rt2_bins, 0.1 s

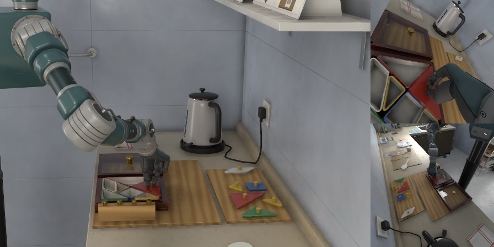R 388 -139 64, -2 2 -100, 72 69 0, 5, tips 16 36 124, 24 56 126, 6 56 125, -10 43 56, -22 42 51. Base. Camera -150 -1790 744, 35 90 -27, 93 -36 2

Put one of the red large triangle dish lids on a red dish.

0 127 128 127 128 128 128 255 128 128 128 128 128 128 128 128 128 128 128 128 128 128 128 128 128 128
